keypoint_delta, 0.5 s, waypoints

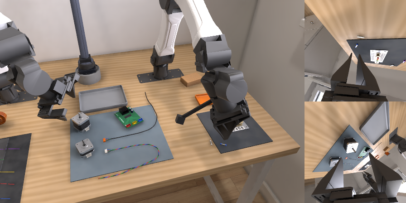R -256 465 537, 53 81 27, 19 -42 89, 75. L 214 517 474, 52 83 -18, 18 10 98, 18. Camera 1362, 0 64 77, 100 0 0

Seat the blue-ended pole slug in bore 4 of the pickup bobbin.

R500500500 L477531504543464489533472491
